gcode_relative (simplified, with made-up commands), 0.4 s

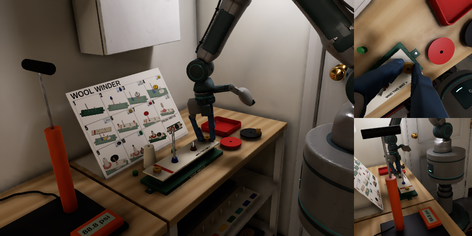R 463 131 61, -10 -6 -99, -79 -61 12, 23. Base. Camera -129 870 517, 66 -65 -37, -71 -70 -6

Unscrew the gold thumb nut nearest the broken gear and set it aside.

G91 G1 X8.2 Y-3.3 Z0.1 A-0.6 B-0.1 C47.6 S11.8
